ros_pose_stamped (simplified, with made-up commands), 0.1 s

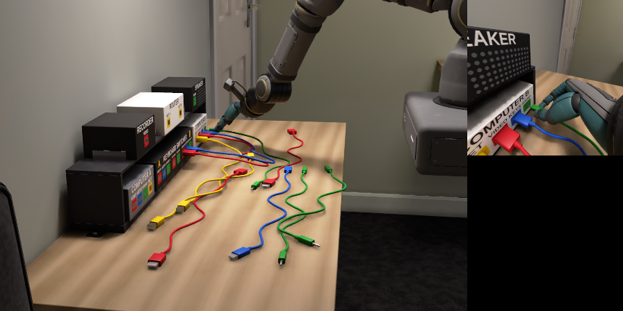R 587 -335 800, 69 -1 -72, 8 -99 8, 0, tips 14 31 105, 13 48 105, 6 37 53. Base. Camera 284 1149 1165, 17 -95 -28, -98 -17 -1
pose: {position: {x: 0.5871, y: -0.3354, z: 0.8000}, orientation: {x: 0.927, y: 0.050, z: 0.370, w: 0.023}}
gripper: {position: 0.0000}
thumb: {thumb_x: 0.0139, thumb_y: 0.0308, thumb_z: 0.1045}
index: {index_x: 0.0134, index_y: 0.0484, index_z: 0.1051}
middle: {middle_x: 0.0056, middle_y: 0.0375, middle_z: 0.0530}
base: {forward: 0.0000, left: 0.0000, turn_left: 0.000}

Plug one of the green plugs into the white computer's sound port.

pose: {position: {x: 0.5910, y: -0.3354, z: 0.7998}, orientation: {x: 0.927, y: 0.051, z: 0.370, w: 0.023}}
gripper: {position: 0.0003}
thumb: {thumb_x: 0.0159, thumb_y: 0.0467, thumb_z: 0.0985}
index: {index_x: 0.0153, index_y: 0.0344, index_z: 0.0991}
base: {forward: 0.0001, left: -0.0001, turn_left: 0.000}
